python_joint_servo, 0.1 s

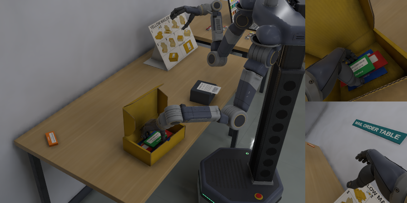R joints 30 28 30 124 66 -100 -35, 429 -331 327, 67 22 -71, 68 22 70, 83, tips 15 -2 124, 21 96 126, 4 96 125, -12 97 122, -27 93 108. L joints 46 36 -23 69 48 -86 -57, 531 350 39, -3 -7 -100, -79 61 -2, 68, tips 15 -5 124, 21 -88 125, 4 -88 125, -13 -88 122, -28 -91 109. Torso joints 570. Base. Camera 491 1517 1040, 4 -82 -57, -100 -5 1
right.servo_j([0.521, 0.486, 0.530, 2.159, 1.149, -1.751, -0.606])
right.gripper.move(0.083)
right.move_thumb(0.015, -0.002, 0.124)
right.move_index(0.021, 0.096, 0.126)
right.move_middle(0.004, 0.096, 0.125)
right.move_ring(-0.012, 0.097, 0.122)
right.move_little(-0.027, 0.093, 0.108)
left.servo_j([0.798, 0.636, -0.398, 1.203, 0.845, -1.505, -1.003])
left.gripper.move(0.068)
left.move_thumb(0.015, -0.005, 0.124)
left.move_index(0.021, -0.088, 0.125)
left.move_middle(0.004, -0.088, 0.125)
left.move_ring(-0.013, -0.088, 0.122)
left.move_little(-0.028, -0.091, 0.109)
torso.move(0.570)
base.move(0.000, 0.000, 0.000)

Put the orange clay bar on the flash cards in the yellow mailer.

right.gripper.move(0.084)
right.move_thumb(0.015, -0.003, 0.124)
right.move_little(-0.027, 0.097, 0.106)
left.servo_j([0.798, 0.648, -0.395, 1.225, 0.847, -1.530, -0.983])
left.move_little(-0.027, -0.091, 0.109)
